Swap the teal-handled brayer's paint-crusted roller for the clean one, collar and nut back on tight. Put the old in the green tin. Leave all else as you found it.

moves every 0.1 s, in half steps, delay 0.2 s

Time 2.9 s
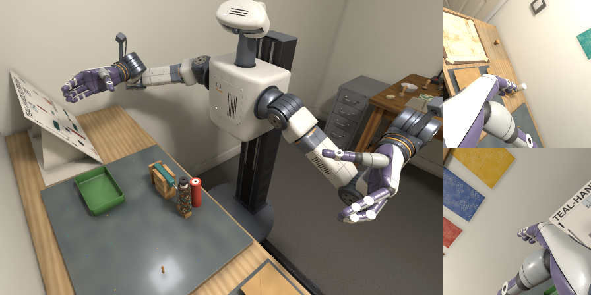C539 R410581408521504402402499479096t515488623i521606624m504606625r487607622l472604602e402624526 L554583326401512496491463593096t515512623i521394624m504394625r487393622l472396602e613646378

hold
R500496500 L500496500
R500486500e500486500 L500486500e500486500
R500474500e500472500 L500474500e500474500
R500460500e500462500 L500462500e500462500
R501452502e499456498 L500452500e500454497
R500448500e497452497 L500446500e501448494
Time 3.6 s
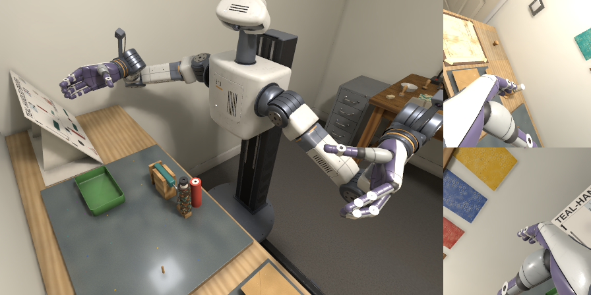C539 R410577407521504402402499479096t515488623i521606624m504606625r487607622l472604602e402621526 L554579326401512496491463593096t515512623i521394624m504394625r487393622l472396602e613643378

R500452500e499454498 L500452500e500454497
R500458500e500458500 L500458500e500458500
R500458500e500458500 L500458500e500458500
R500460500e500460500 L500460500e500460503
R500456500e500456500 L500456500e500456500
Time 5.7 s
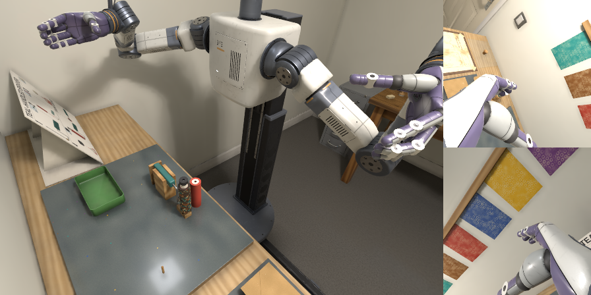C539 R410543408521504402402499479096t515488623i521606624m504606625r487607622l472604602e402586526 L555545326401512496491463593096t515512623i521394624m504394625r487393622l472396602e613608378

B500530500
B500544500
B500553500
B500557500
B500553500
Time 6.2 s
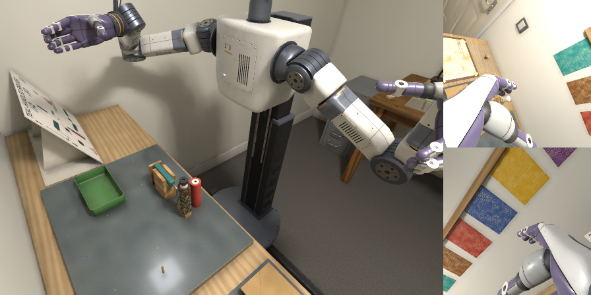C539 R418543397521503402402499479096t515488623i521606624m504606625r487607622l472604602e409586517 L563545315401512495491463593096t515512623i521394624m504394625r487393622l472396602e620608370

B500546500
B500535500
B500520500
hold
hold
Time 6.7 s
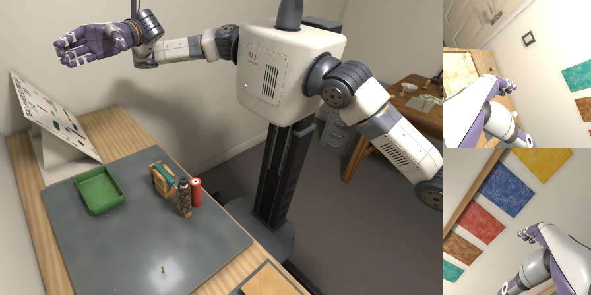C539 R435543377521504402402499479096t515488623i521606624m504606625r487607622l472604602e426586496 L580545295401512496492463592096t515512623i521394624m504394625r487393622l472396602e637608349

hold
hold
hold
hold
hold
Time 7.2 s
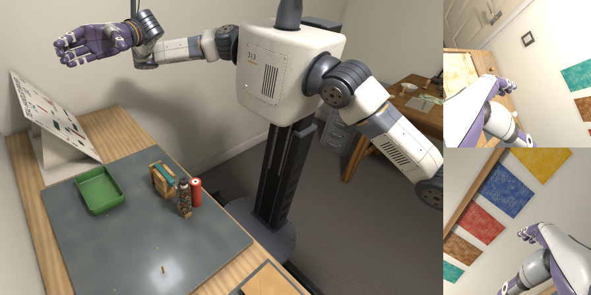C539 R434543378521503402402499479096t515488623i521606624m504606625r487607622l472604602e427586496 L579545296401512496491463593096t515512623i521394624m504394625r487393622l472396602e638608348

hold
hold
Li499500500m500505500r500501500
Li497500500m500529496r500518501l500505503
Li495500500m501554477r501547490l503533506
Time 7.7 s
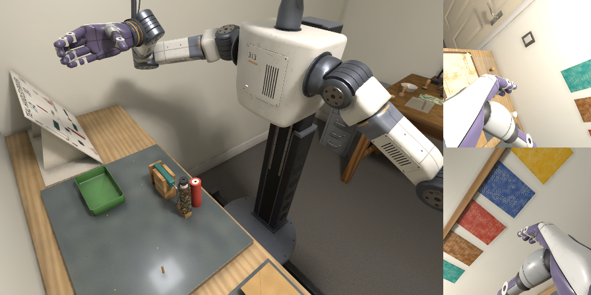C539 R435543377521504402402499479096t515488623i521606624m504606625r487607622l472604602e427586495 L579545296401512496491463593096t515512623i521394624m504394625r487393622l472396602e638608348

Li495500500m502554460r502563461l507560489
Lm502533455r502546449l507559460
Lm501511470r501520456l502532454
Ll501506468
Lr501500493l501499491
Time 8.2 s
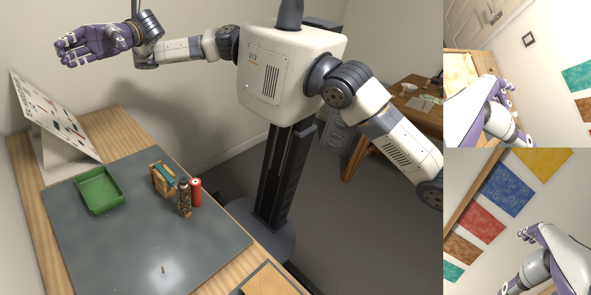C539 R435543377521504402402499479096t515488623i521606624m504606625r487607622l472604602e427586495 L580545295401512496491463593072t515512623i515395624m506456582r489459580l478461581e638608348

Ll501500498
Lm500500499r500500499l501500498
Lr500500499
Ri501500500r500487501l500497502
Ri502500500m501500500r500460494l502476507 Ll500500499
Rm502500500r502439468l506444494
Ri502500500m502500500r503448451l507438465
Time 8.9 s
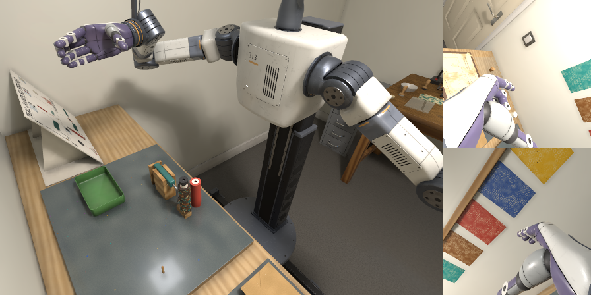C539 R435543377521504402402499479096t515488623i521606624m504606625r487604622l472604602e427586495 L580545295401512496491463593072t515512623i515395624m506456574r490460566l479461560e638608348

Rr502474452l505460454
Rr501494473l502489463
Rl500500487
Rl501500497
Rr500500499l501500498
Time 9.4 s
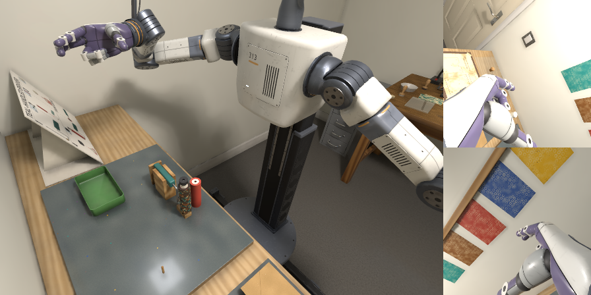C539 R435543377521504402402499479096t515488623i524605624m506606625r490540569l479538565e427586495 L580545295401512496491463593072t515512623i515395624m506456574r490460566l479461560e638608348

Rl500501497
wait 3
R505520503506502501500t500502501i500497501m500498500 L488506507495506497500t500498501i500504501
R508542507514502502500t500512501i500485501m500488500 L477512516489514496500t500488502i500517502
R513564510522504502500t500511501 L465518523482520494500t500488501i500517501
R516580513525504503500t500514501i500489500m500488500 L456522528478524492500t500487501i500513501
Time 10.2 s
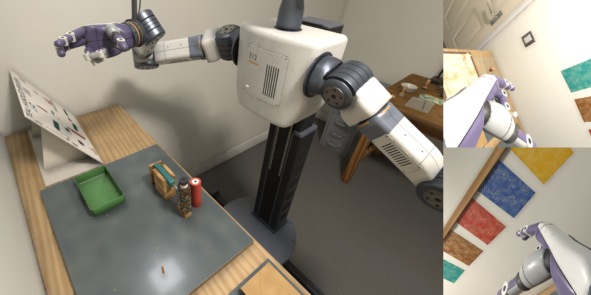C539 R435544377520505402402499480096t515488623i524605624m506606625r490540566l478539560e427586496 L579545296401513497492464593071t515512623i515395624m506456574r490460566l479461560e638608348

R518588513528504503500t500512500i500490500m500488500e505502519 L451526532477526490500i500511500
R518594513531504503500t500512500i500490500m500488500e504500517 L449528533477528490500i500512500
R520592515532506505500t500502500i500501500m500497500 L448526534475530492500t500498498
R520594515531506503500t500512499i499495499m500495499r500501499l501500499 L449526533474530490500t500493499i500506500
R520594515532506502500t500504500i500497500m500496500r500501500l501500500 L448526534474528490500t500490500i500505500
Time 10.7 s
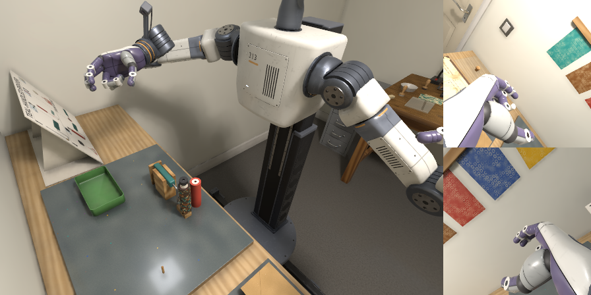C539 R439565381516528405401500483063t515508625i524584626m506587625r490540566l478539560e428587500 L567552304403522515511482598044t515496625i515419626m506456574r490460566l479461560e635613350

R518594513532504502500i500496500e502514493 L448526534477528490500t500489500
R520594512531504503500t500510499i500495500m500494500r500500499e501514489 L448526534477528490500t500489500i500503500
R520594512531506503500t500499500i500499500m500499500r500499500e500518484 L448526534474528490500t500498499i500505499
R519588511529506505500 L448526534474528490500t501484497i502520495m500500498r500500498l500500498
R516582510528504503500i500502500 L448526534475528492500t500498500i500503500m501500500r500500499l500500499
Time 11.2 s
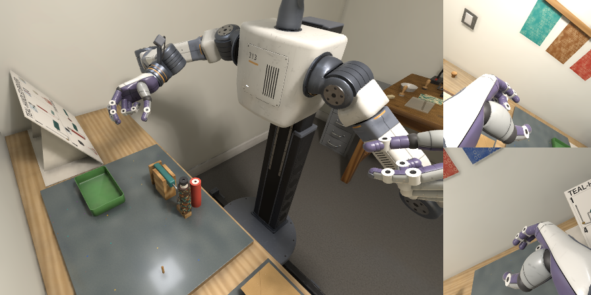C539 R444591385511553416401501488050t515515624i524580626m506580625r490541566l479539559e429591499 L554559313412536533535501594028t515484625i515426626m506456574r490460566l479461560e633616349

R513564507522502502500 L448524534477528490500t501481496i502515496m500500499r500500498l500500498
R508542507514502502500 L448524537477528490500t499503501i498489502m500500501r500500501l500500501
R505520503 L448526537474528490500m500500501
R501506502503502500500 L446526535475528492500t499509502
L446524535477528490500
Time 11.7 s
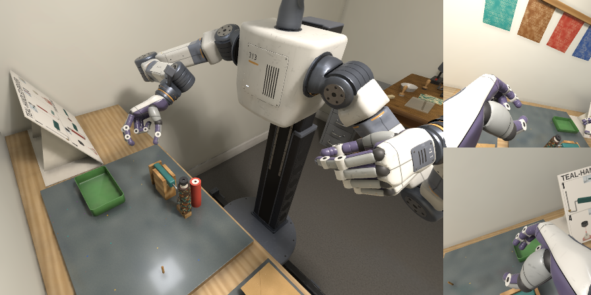C539 R448610388506570429400500492052t515513624i523580625m506580625r490540566l479539560e430596495 L540566322426552544559517579007t516470622i517440623m506456573r490460565l478461558e631614346

L449524536477528490500e502460470
L449524536475528492500
L446526538475528492500
L446526538475526492500
L446524538475526492500
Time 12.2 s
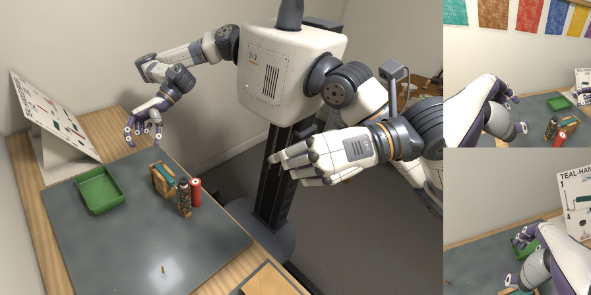C539 R448611388505571429400500492052t515513624i523580625m506580625r490540566l479539560e431597494 L527573332444568547579526556022t515479624i515428625m507456574r490460566l478461560e631605339

L446524538475528492500
L449524538477528490500e504344461
L458520531481522492500
L468516523485516494500e497296497
L469514519486514496500
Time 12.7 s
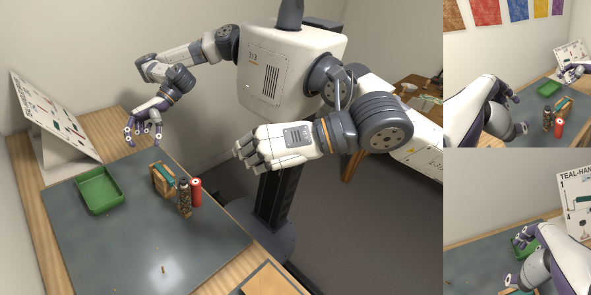C539 R448611388505571429400500492052t515513624i523580625m506580625r490540566l479539560e431597494 L514581342463582543592527528022t515479624i515428625m507456574r490460566l478461560e630580328

R500500500 L460518524483518495500
L451522532479524493500
L446526535477526490500
L444526539477528490500
L447526543475528492500
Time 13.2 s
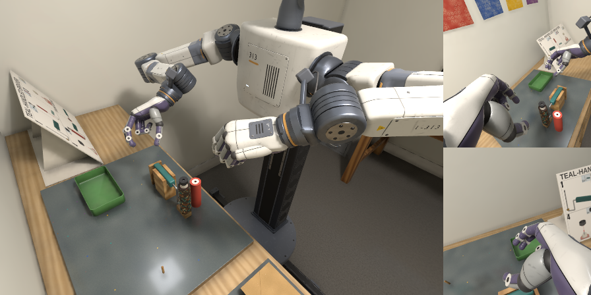C539 R448611388505571429400500492052t515513624i523580625m506580625r490540566l479539560e431597494 L504586348475591534597524508022t515479624i515428625m507456574r490460566l478461560e621538326

L447526543475528492500
L448526541475528492500
L447526540475528492500
L450528537477528490500
L456528535477528490500e408486510
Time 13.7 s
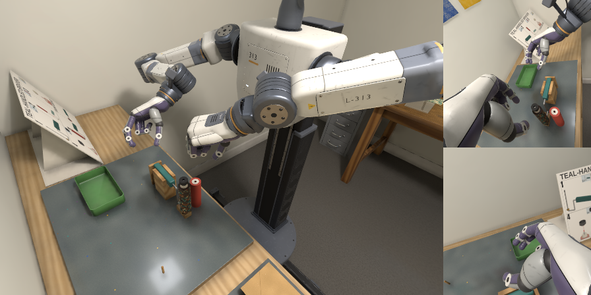C539 R448611388505571429400500493052t515513624i523580625m506580625r490540566l479539560e431597494 L491593357491598517597513479022t515479624i515428625m507456574r490460566l478461560e593521324

L466534528482522494500e426504503
L473544521488514497500e439518495
L482550512e457528488
L492548506e473530486
L498536501500500500500e487526487
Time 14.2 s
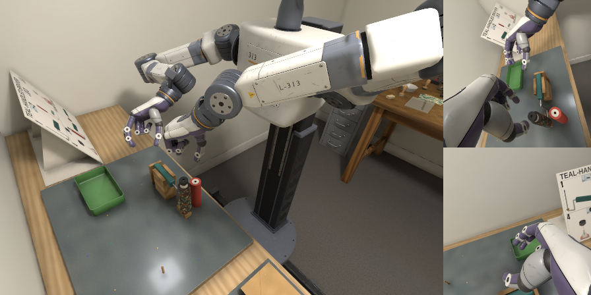C539 R448611388505571429400500492052t515513624i523580625m506580625r490540566l479539560e431597494 L480602365500600501590500457022t515479624i515428625m507456574r490460566l478461560e571519325

Le497514493
hold
hold
hold
L494522492
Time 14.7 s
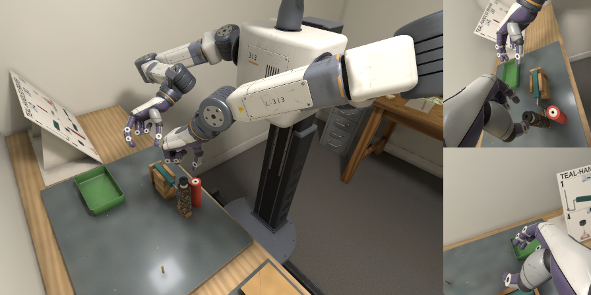C539 R448611388505571429400500492052t515513624i523580625m506580625r490540566l479539560e430597494 L479609365500600500590500457022t515479624i515428625m507456574r490460566l478461560e567524323

L489542486
L490550488
L492542491e481524492
L496536495e488526489
L499530498e491520492
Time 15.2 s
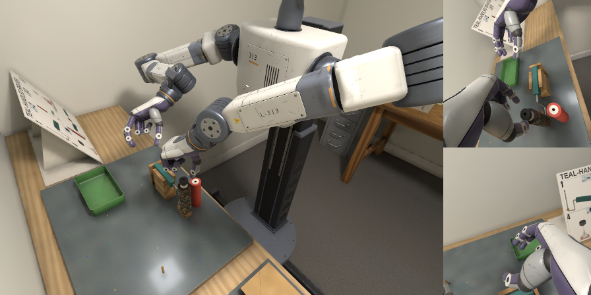C539 R448611388505571429400500492052t515513624i523580625m506580625r490540566l479539560e430597494 L478616364501600500590500457022t515479624i515428625m507456574r490460566l478461560e563527322

L500518500e493508498
Le497502500
hold
L501500502
hold
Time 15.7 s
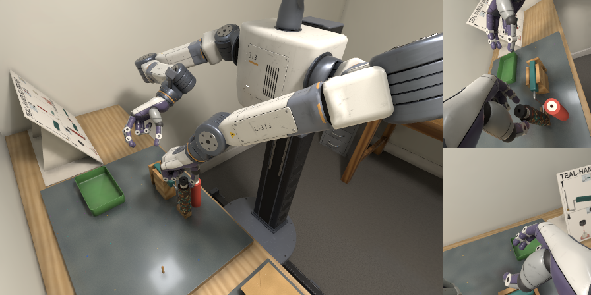C539 R448611388505571429400500492052t515513624i523580625m506580625r490540566l479539560e431597494 L477622363500600500590500457022t515479624i515428625m507456574r490460566l478461560e561531320

hold
Lt500495500i500504500
hold
Lt500495500i500504500
Lt500496500i500504500
Lt500496500i500504500
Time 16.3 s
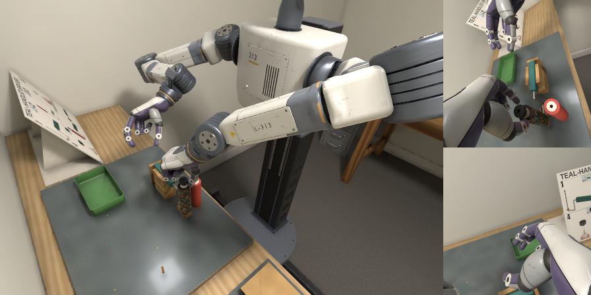C539 R448611388505571429400500492052t515513624i523580625m506580625r490540566l479539560e431597494 L477622363500600500590500457017t515476624i515431625m507456574r490460566l478461560e561531321

Lt500496500i500504500
Lt500496500i500504500
Lt500501500i500504500
Li500505500
Lt500496499i500503499
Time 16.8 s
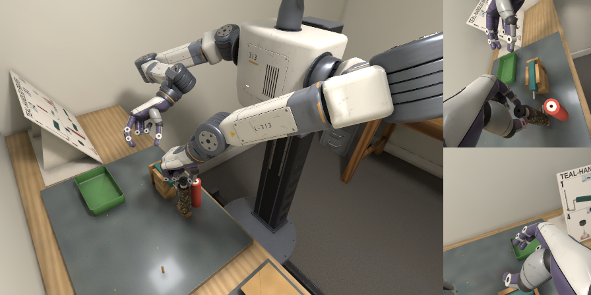C539 R448611388505571429400500492052t515513624i523580625m506580625r490540566l479539560e431597494 L477622363500600500590500457010t515471625i515436625m507456574r490460566l478461560e561531321

Lt501490497i501508497m500500498r500500498l501500498
Lt501484496i502512496m500500497r500500497
Li502512496l501499497
Li502513496m500500497r500500497
Lm500500497r500500497l501500497
Lm500500497l500500498
Lm500500497r500500497l500500498
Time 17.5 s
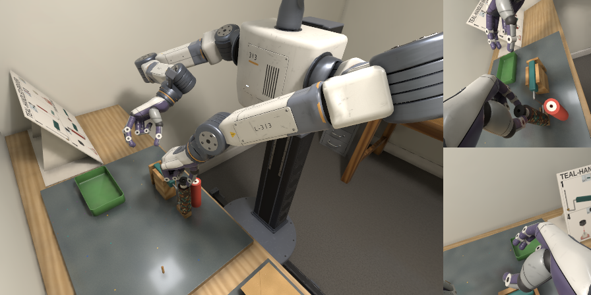C539 R448611388505571429400500492052t515513624i523580625m506580625r490540566l479539560e431597494 L477622363500600500590500457008t515470624i515438625m507456571r490460563l479460557e561531321

Lm500500497l500500498
hold
Lm500500497r500499497l500499498
hold
Lm500500497
hold
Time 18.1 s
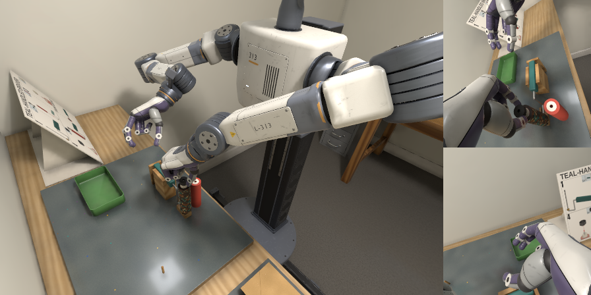C539 R448611388505571429400500492052t515513624i523580625m506580625r490540566l479539560e431597494 L477622363500600500590500457008t515470624i515438625m507456566r490460559l479460553e561531321

Lm500499498r499499499l500499499
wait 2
Lt501492498i501507498m500501502r500501501l500501501
Lt500504500i500496500m500501503r501501503l501501502
Lt498505500i501495500m500501503l501501503
Lt493503500i506497500m500500503r500500503
Lt488498500i511502500l500500502
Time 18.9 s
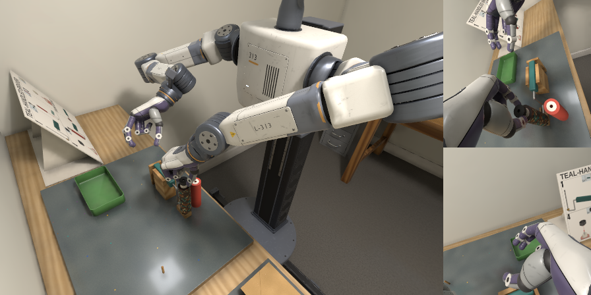C539 R448611388505571429400500492052t515513624i523580625m506580625r490540566l479539560e431597494 L477622363500600500590500457009t515470624i515437625m507456564r490459557l478459552e561531321

Lt487494500i513506500m500500502r500500502
Lt491492500i509507500m500500502l500500502
Lt500490500i502509499
Lt508487499i495513497r500501501
Lt512486498i492515495m500500501
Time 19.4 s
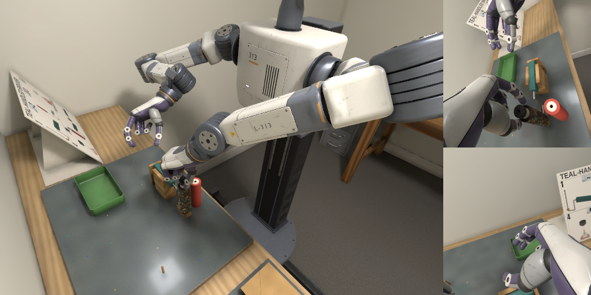C539 R448611388505571429400500492052t515513624i523580625m506580625r490540566l479539560e431597494 L477622363500600500590500457007t501469624i529439625m507456568r491459561l478460555e561531321

Lt513491499i494511496
Li495510496r500500501
Lt513491498i495510496
Lt513490497i494511495
Lt514489496i493511495l500501501
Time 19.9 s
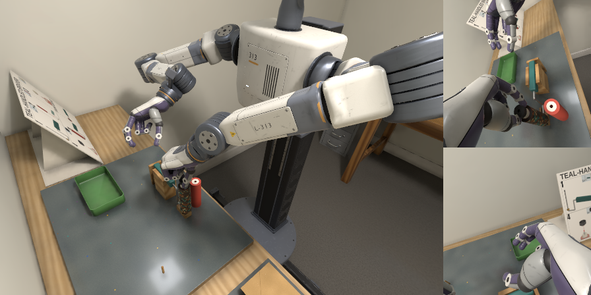C539 R448611388505571429400500492052t515513624i523580625m506580625r490540566l479539560e431597494 L477622363500600500590500457000t504465625i527444625m507456569r491460562l478460556e561531321

Lt515488496m500500501
Lt516487496i495512495
Li497512495
Lt515484495
Lt507500500i498497500
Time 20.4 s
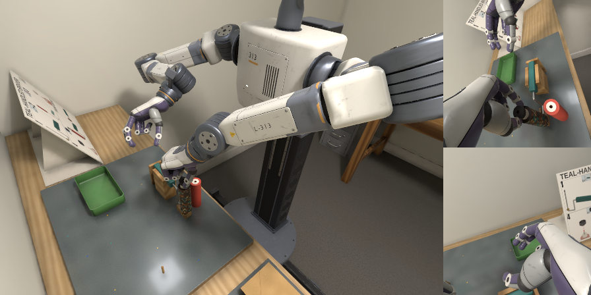C539 R448611388505571429400500492052t515513624i523580625m506580625r490540566l479539560e431597494 L477622363500600500590500456005t505468624i519441625m507456570r491460563l478461557e561531320

Lt503503499i499495500
Lt501504499i499495499
Lt497502499i503497499
Lt490499500i509500500
Lt485495500i513504500
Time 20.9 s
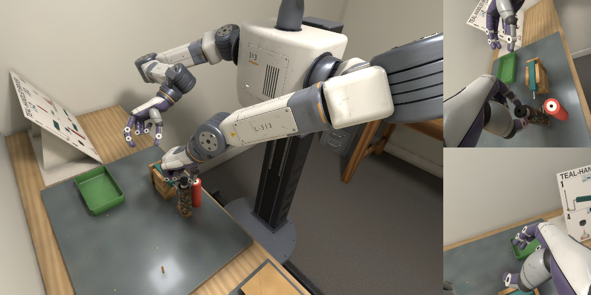C539 R448611388505571429400500492052t515513624i523580625m506580625r490540566l479539560e431597494 L477622363500600500590500457012t516473624i515435625m507456570r491460563l478461557e561531320

Lt486493500i512507500
Lt495491500i505508500
Lt505488499i498511498
Lt512485498i493515496
Lt514490499i494511496
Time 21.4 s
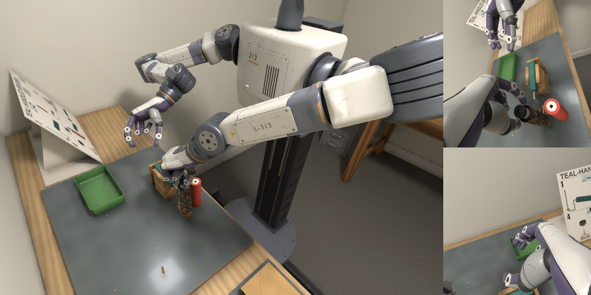C539 R448611388505571429400500492052t515513624i523580625m506580625r490540566l479539560e431597494 L477622363500600500590500457005t500468624i530440625m507456570r491460563l478461557e561531321

Li494511496
Lt513491498
Li494511495
Lt513488496i494511494
Lt513487495i494512494
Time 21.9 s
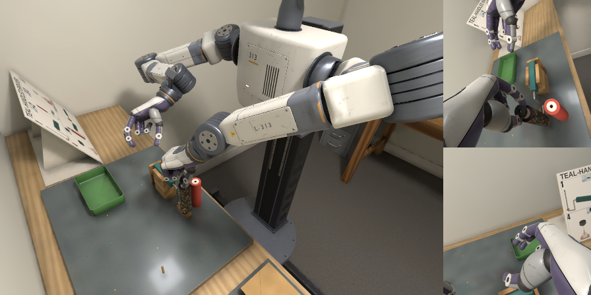C539 R448611388505571429400500492052t515513624i523580625m506580625r490540566l479539560e431597494 L477622363500600500590500457002t505466625i526443625m507456570r491460563l478461557e561531321

Lt513486495i495513495
Lt512484495i496514495
hold
Lt504499500i498499500
Lt502502499i499496500
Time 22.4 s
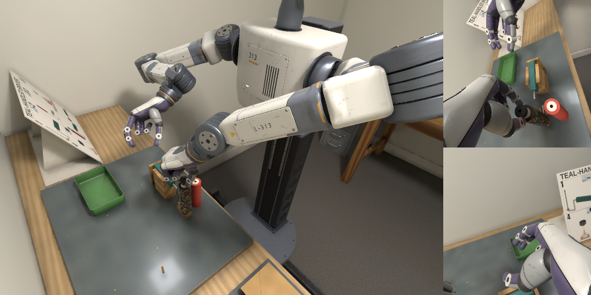C539 R448611388505571429400500492052t515513624i523580625m506580625r490540566l479539560e431597494 L477622363500600500590500457008t512470625i518439625m507456570r491460563l478461557e561531320

Lt501504499i499495500
Lt499503499i501496499
Lt493500500i507499500
Lt487496500i512503500
Lt485493500i513506500
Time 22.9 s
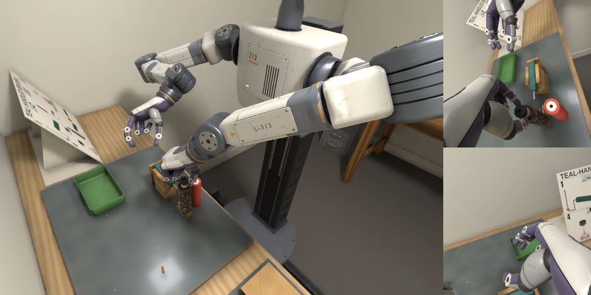C539 R448611388505571429400500492052t515513624i523580625m506580625r490540566l479539560e431597494 L477622363500600500590500457014t516474624i515435625m507456570r491460563l478461557e561531321

Lt491492500i508508500
Lt500489499i500510498
Lt509486498i494514496
Lt512486498i493515495
Lt513491499i494511496
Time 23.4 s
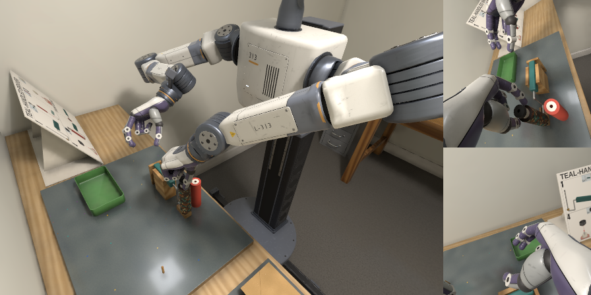C539 R448611388505571429400500492052t515513624i523580625m506580625r490540566l479539560e431597494 L477622363500600500590500457002t501466624i529442625m507456570r491460563l478461557e561531321

Lt513491499
Lt513490498i493511495
Lt513489496
Lt512487495i494512494
Li495513494
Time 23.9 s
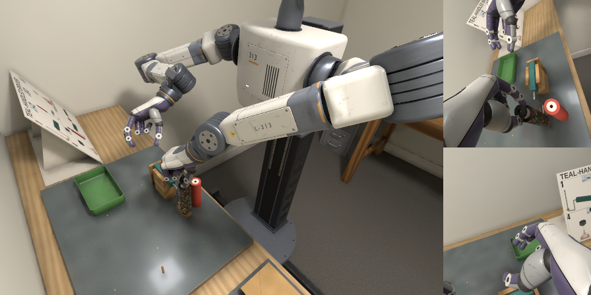C539 R448611388505571429400500492052t515513624i523580625m506580625r490540566l479539560e431597494 L477622363500600500590500457003t506467625i526442625m507456570r491460563l478461557e561531320

Lt510484494
Lt508483494i498514495
hold
Lt501501499i498497500
Lt500504499i499495500
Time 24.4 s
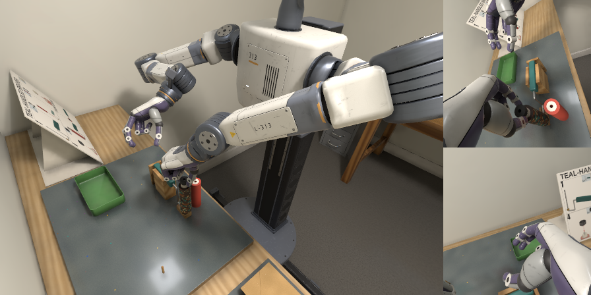C539 R448611388505571429400500492052t515513624i523580625m506580625r490540566l479539560e431597494 L477622363500600500590500457008t516470625i517439625m507456570r491460563l478461557e561531320

Lt499504500i499495500
Lt494502500i504497500
Lt488498500i510501500
Lt485494500i514505500
Lt489492500i511507500
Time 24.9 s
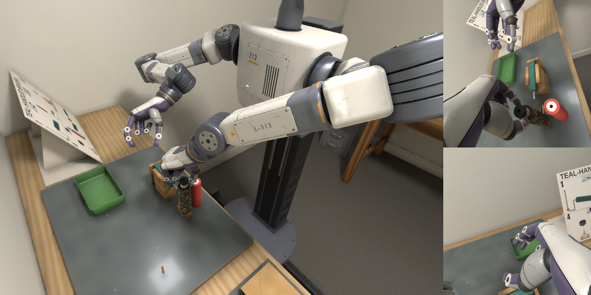C539 R448611388505571429400500492052t515513624i523580625m506580625r490540566l479539560e431597494 L477622363500600500590500457014t515474624i516434625m507456570r491460563l478461557e561531321

Lt497491500i504509499
Lt506487499i496512497
Lt511485498i492515495
Lt513491499i494511496
Li494510496
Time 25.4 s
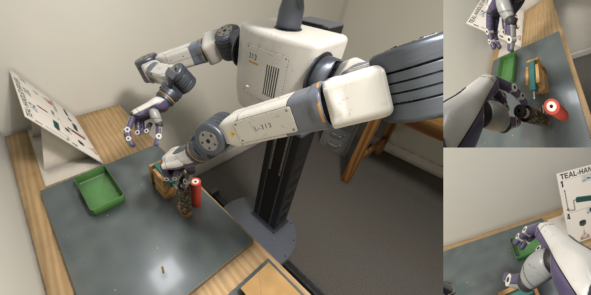C539 R448611388505571429400500492052t515513624i523580625m506580625r490540566l479539560e431597494 L477622363500600500590500457000t502465624i529444625m507456570r491460563l478461557e561531321

Lt513491498
Lt512489497i494511495
Lt512488496i494511495
Lt512486495
Lt512485495i495513495
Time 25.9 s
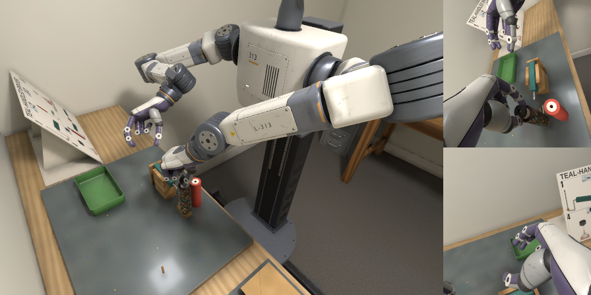C539 R448611388505571429400500492052t515513624i523580625m506580625r490540566l479539560e431597494 L477622363500600500590500457003t506467625i525442625m507456570r491460563l478461557e561531321

Lt511484494
hold
Lt503500499i498499500
Lt502502500i499496500
Lt501503500i499495500
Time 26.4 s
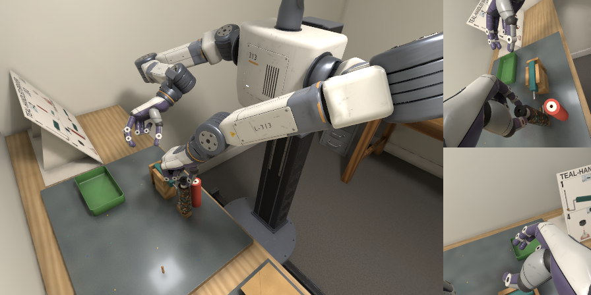C539 R448611388505571429400500492052t515513624i523580625m506580625r490540566l479539560e431597494 L477622363500600500590500457008t515471625i516439625m507456570r491460563l478461557e561531320

Lt498502499i502496499
Lt491500500i508499500
Lt486496500i513504500
Lt486493500i513507500
Lt493491499i507508499
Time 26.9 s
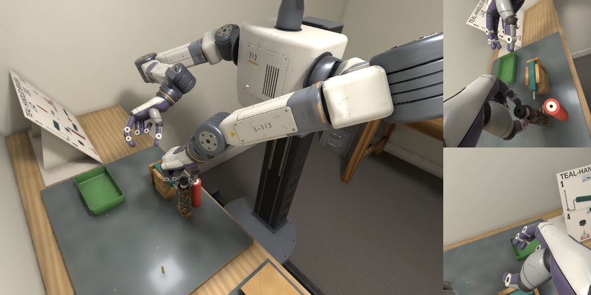C539 R448611388505571429400500492052t515513624i523580625m506580625r490540566l479539560e431597494 L477622363500600500590500457014t513474624i518434625m507456570r491460563l478461557e561531321

Lt502489499i498511498
Lt510486498i493514496
Lt511486498i492514495
Lt513491499i494511496
hold
